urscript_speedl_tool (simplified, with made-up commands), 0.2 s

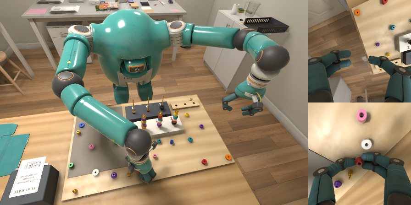R -24 612 198, 0 100 0, 78 0 -62, 12, tips 0 -18 129, 12 12 130, -12 12 130. L 344 451 379, 1 100 0, -98 1 18, 37, tips 0 28 129, 12 -26 131, -12 -26 130. Base. Camera 622, 4 74 67, 100 -5 0

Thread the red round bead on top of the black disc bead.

right: speedl(in_tool([0.000, 0.000, -0.031, 0.00, 0.00, 0.00]), a=5)
right: rq_move(255)
right: set_thumb([0.000, 0.007, -0.001])
right: set_index([0.000, -0.005, -0.001])
right: set_middle([0.000, -0.005, -0.001])
left: speedl(in_tool([0.000, 0.000, 0.000, 0.00, 0.00, 0.00]), a=5)
left: rq_move(180)
left: set_thumb([0.000, 0.000, 0.000])
left: set_index([0.000, 0.000, 0.000])
left: set_middle([0.000, 0.000, 0.000])
set_base([0.000, 0.000, 0.00])
